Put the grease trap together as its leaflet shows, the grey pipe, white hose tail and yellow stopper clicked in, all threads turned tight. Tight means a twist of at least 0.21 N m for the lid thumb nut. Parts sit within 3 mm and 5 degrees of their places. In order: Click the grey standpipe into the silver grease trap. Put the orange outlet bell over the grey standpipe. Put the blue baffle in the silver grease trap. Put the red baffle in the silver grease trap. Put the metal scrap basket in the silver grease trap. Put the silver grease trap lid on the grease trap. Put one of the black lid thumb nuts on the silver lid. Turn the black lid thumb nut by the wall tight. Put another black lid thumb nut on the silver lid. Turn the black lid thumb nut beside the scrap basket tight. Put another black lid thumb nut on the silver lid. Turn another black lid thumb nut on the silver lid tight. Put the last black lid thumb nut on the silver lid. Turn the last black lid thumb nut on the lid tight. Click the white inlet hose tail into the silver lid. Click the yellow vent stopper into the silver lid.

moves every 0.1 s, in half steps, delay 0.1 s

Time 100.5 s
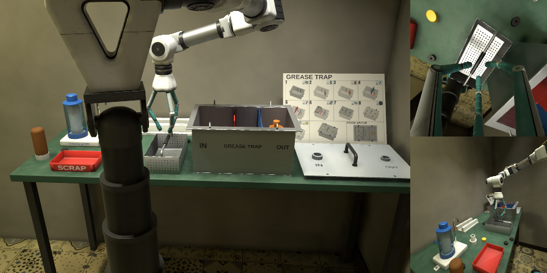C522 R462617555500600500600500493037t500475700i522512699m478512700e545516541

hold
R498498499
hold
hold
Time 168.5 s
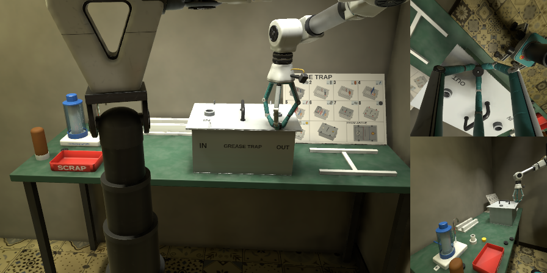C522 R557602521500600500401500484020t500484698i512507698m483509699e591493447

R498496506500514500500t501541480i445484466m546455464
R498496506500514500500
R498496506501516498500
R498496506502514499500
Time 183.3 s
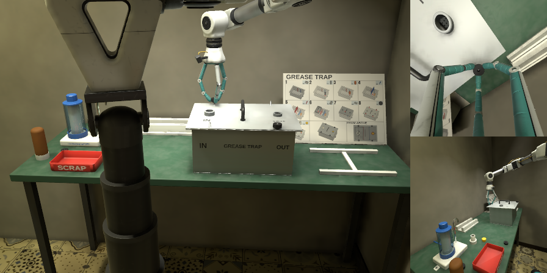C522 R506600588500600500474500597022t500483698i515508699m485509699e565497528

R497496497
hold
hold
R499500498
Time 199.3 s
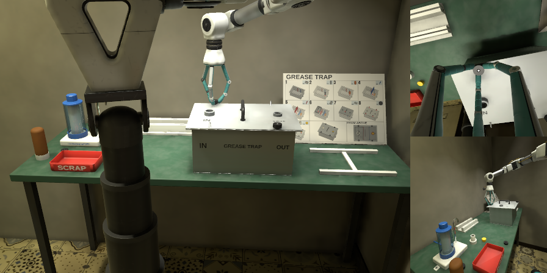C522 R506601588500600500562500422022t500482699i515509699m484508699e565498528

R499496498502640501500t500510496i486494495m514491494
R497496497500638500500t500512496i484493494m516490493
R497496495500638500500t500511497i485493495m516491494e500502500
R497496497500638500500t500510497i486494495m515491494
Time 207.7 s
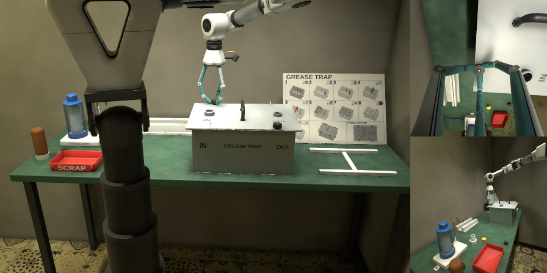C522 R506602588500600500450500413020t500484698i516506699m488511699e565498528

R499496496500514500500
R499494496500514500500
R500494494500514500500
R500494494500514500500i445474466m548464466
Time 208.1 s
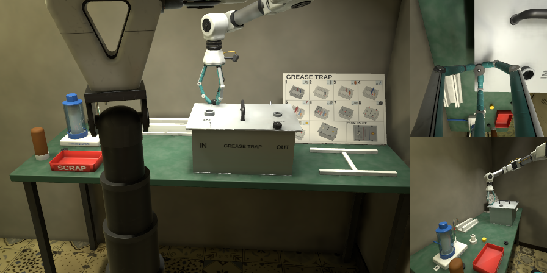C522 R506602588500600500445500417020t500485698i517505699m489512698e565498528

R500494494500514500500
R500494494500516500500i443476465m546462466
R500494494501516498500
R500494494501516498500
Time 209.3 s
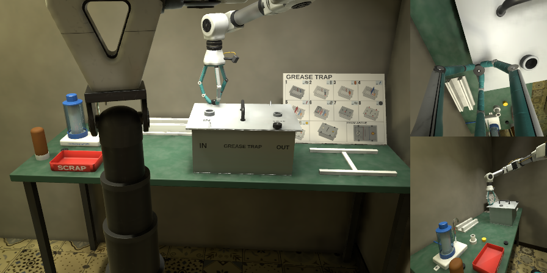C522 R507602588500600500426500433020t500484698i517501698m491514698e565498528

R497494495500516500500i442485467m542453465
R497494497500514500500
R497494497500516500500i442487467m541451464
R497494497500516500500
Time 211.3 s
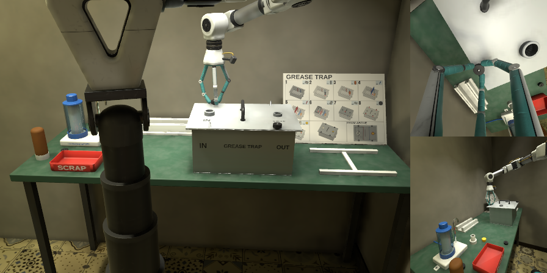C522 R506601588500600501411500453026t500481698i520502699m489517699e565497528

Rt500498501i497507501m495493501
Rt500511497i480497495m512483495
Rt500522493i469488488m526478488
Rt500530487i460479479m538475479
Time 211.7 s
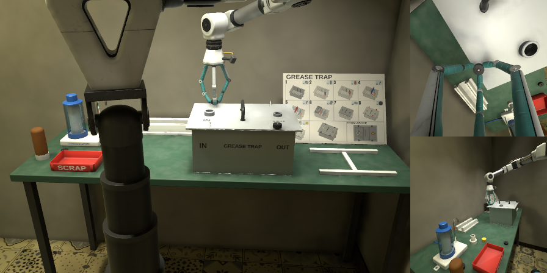C522 R506601588500600501411500454023t500481699i517507699m486511699e565497528

Rt500529488m538476479
Ri461480480
hold
Rt500527489
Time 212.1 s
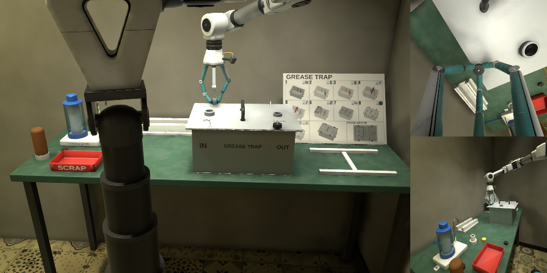C522 R506601588500600500411500454020t500483697i516506699m487511699e565497528

hold
hold
R499498498500504500500
R499498498500508500500
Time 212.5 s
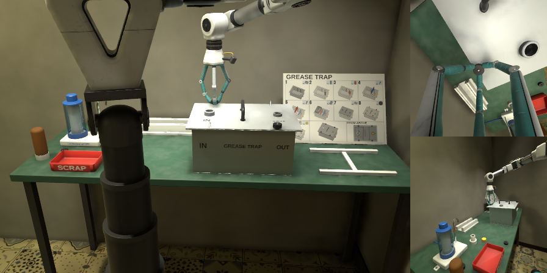C522 R506601588500600500411500454020t500483697i516506699m487510699e565497528

R499496498500512500500
R499496496500512500500
R499496496500514500500i459481479m537475479
R499498496500514500500t500528488i458481478m538474478
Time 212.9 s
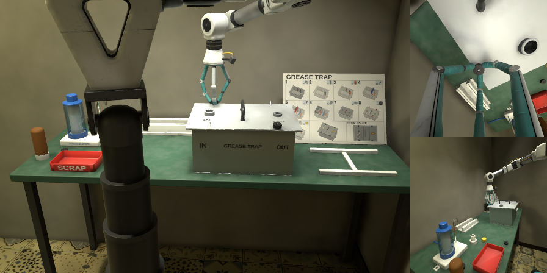C522 R506601588500600500409500459021t500483697i516506699m488511699e565497528

R499498496500514500500t500531487i455480476m540472475
R499496496500514500500t500535484i450477471m544469471
R497496495501514498500t500539482i445475466m548466466
R497496495501514498500m547465466
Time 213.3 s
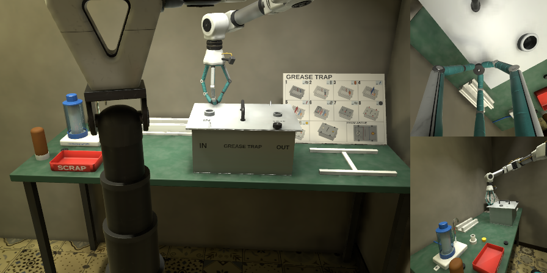C522 R506601588499600500406500466020t500484697i517505698m490512698e565497528

R497496495500514500500i444477465m546464466
R497496495500514500500m545463467
R498496493500514500500i442479465
R498496493500514500500
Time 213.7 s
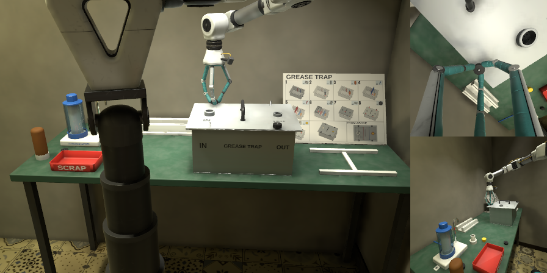C522 R506601588500600500403500475020t500484697i518503698m491513698e565497528

R498496493500514500500i442480466m543461468
R498496493500514500500
R498496493500514500500i441482466m542460468
R498496493500514500500i440482465m541459468
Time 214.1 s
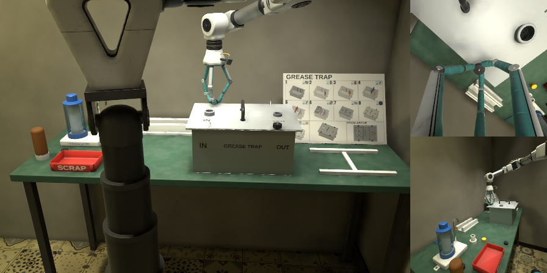C522 R506601588500600500402500482020t500484697i518503698m492514698e565498528

R497496497500516500500i442484466m542458466
R497496497500514500500
Ri442486467m542456466
hold
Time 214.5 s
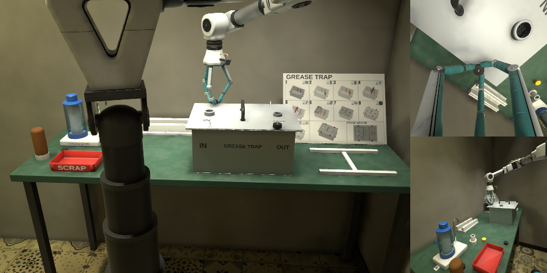C522 R506602588500600500400500491020t500484697i516501698m492514698e565498528

R499496498500502500500i442488467m541454466
hold
Rt501539482i441489467m540453466
Rt501530488i454486476m537465475
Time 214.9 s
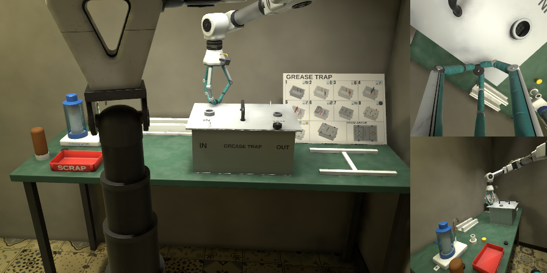C522 R506602588500600500400500492019t500484697i516501698m491514698e565498528

Rt500510497i483496495m512487495
Rt500499500i500501500m499500500
R497496497501502498500t500499500i500501500
R497496497501494498500t500499500i500501500m498500500
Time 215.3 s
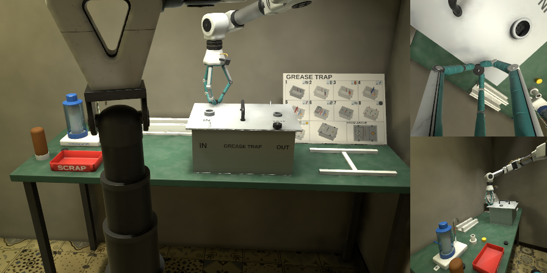C522 R506601588500600500400500492022t500482698i517501698m491515699e565498528

R497498497500458500500t500498500i501501500m498500500
R499498498500414500500e502498499
R499498498500382500500i500502499
R499496498500370500500i500501499
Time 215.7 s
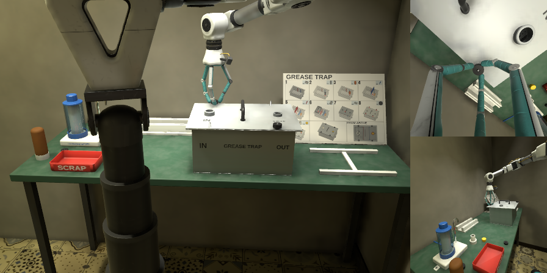C522 R506602588500600500407500463027t500480698i519503699m488516699e565497528

R499496498500366500500t500501500
R499496498500366500500t500503500e503498497
R499498498500366500500
R499498498500374500500i499499500
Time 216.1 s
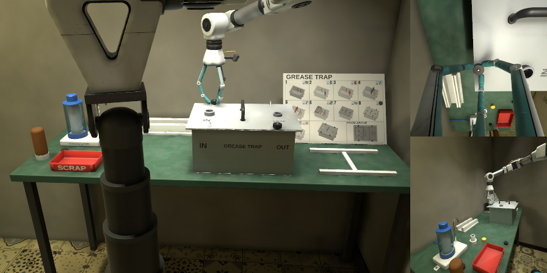C522 R506601588500600500452500412027t500480698i520504698m488516699e565498528

R497498497500410500500t500502499
R499498498500452500500
hold
Rt500496502i497506502m497493501
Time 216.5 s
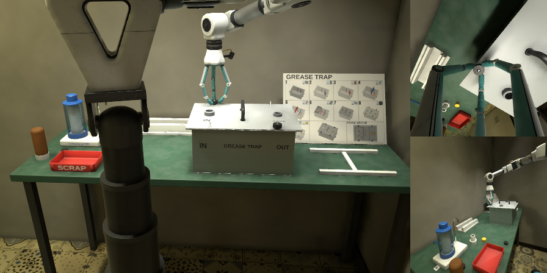C522 R506601588500600500509500400026t500482697i519503698m488516699e565498528

Rt500495502i495505502m499492501
Ri499505501m497495501
Rt500516495i479490491m519487491
Rt500533487i460478478m539476478
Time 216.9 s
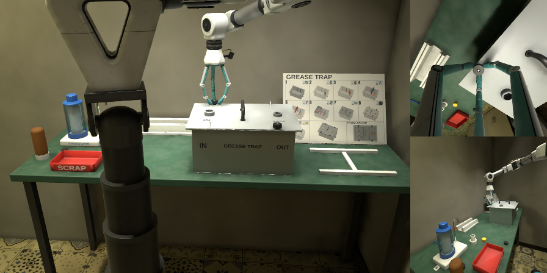C522 R506601588500600499510499400028t500477699i517509700m484511700e565498528

R499496498t500542480i448471466m552469465
Rt500539481
hold
Ri450470467m552470466
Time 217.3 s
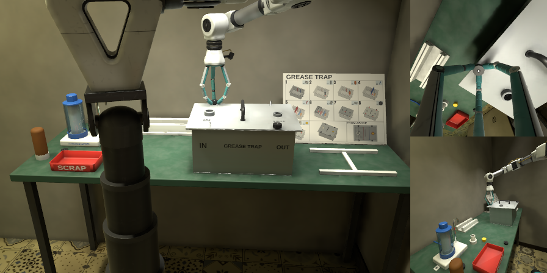C522 R506602588500600499510499400020t500484697i514508698m486509698e565498528

hold
hold
hold
hold
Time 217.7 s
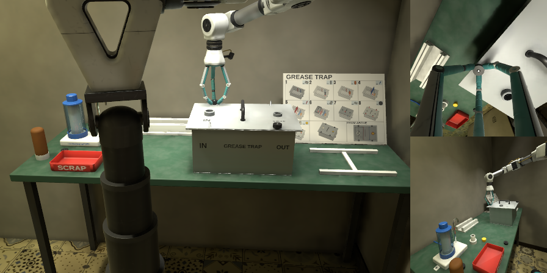C522 R506602588500600499509499400020t500484697i514508698m486509699e565498528

R497492495
hold
hold
R499492496502504501500
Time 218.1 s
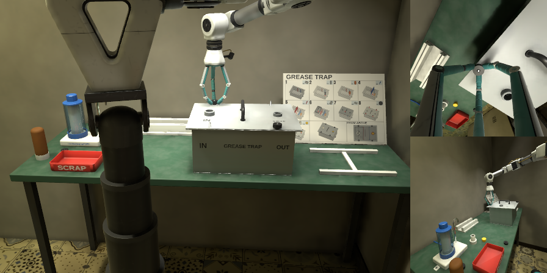C522 R506602588500600499509499400020t500484697i514508698m486509699e565498528

R499492496502508499500
R499492496502512499500
R499492498501514498500
R499492498500514500500
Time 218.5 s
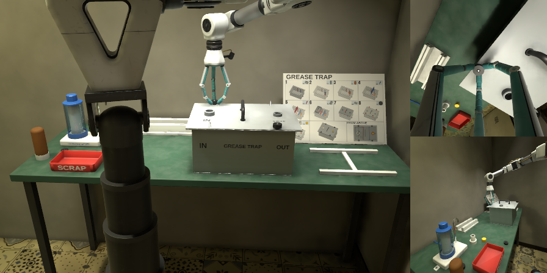C522 R506602588500600500506500400020t500484697i515507698m487509698e565498528

R499492496500514500500t500538482i448472467m551470466
R499492496502514501500
R499492496502514501500
R499492496500514500500i447474466m549468466
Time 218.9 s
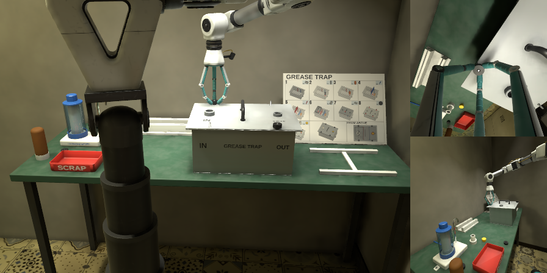C522 R506602588500600500497500400020t500484697i516506698m488511698e565498528

R499492496500514500500
R501492496500514500500i445476466
R501492496500514500500m547466467
R501492496501514498500
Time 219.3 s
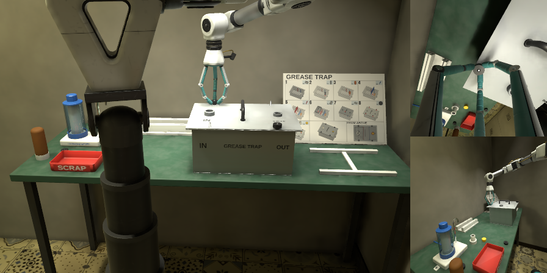C522 R506602588500600500489500401020t500484697i517505698m489511698e565498528

R501492496501514498500
R501492496502516499500i443478466m545465467e500496500
R501492496502516501500e503496497
R501492496500516500500i443481466m544463467e502492499
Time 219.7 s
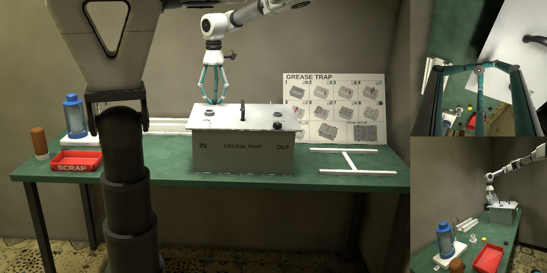C522 R506602588500600500481500402020t500484697i517505698m490512698e565498528

R501492496500514500500e500498500
R501492496500514500500i442482467m543461468
R502492494500514500500
R502492494500512500500i441483466m542460467
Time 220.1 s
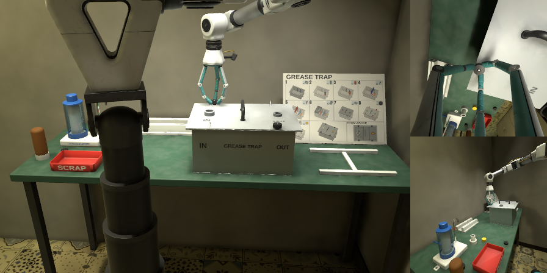C522 R506602588500600500473500404020t500484697i518504698m491512698e565497528

hold
Rt501538483i440484466m541459468
hold
Rt501538482i440485465m541459467
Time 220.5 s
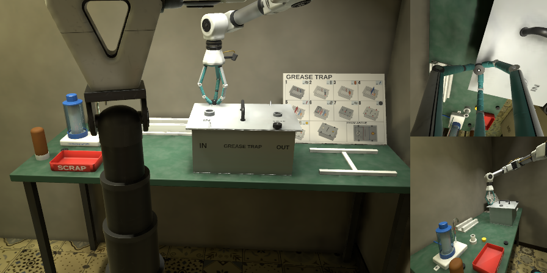C522 R506602588500600500470500405020t500484697i517505698m490512698e565497528

Rt501529488i453482476m536473478
Rt500510497i483496495m512488495
Rt500499500i500500501m499500500
Rt500499500i501501500m499500500
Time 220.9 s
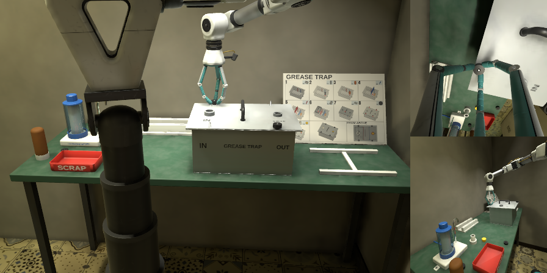C522 R506602588500600500469500405021t500483697i518504699m490512698e565497528

Rt500499499i501501499m499500499
Rt500499499i501502499m499500499
Rt500498500i503502500m498501500
R499498498t500498500m498501500
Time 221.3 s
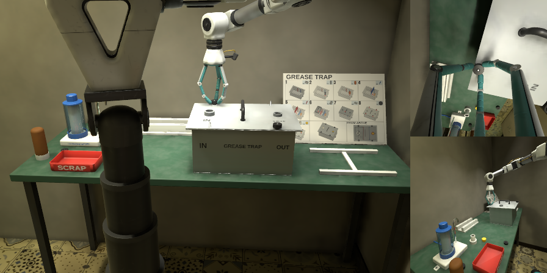C522 R506601588500600500469500405027t500480697i519506698m487514698e565497528

hold
Rt500498501i501503500m495501500
Rt500498502i501504501m494499501
Rt500498502i501504501m494499501
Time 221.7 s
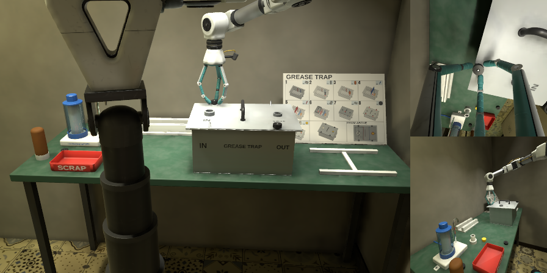C522 R506601588500600500469500405032t500477697i522508699m484515698e565497528

R499498498t500498501
R499500498i500502500m498499500
hold
hold
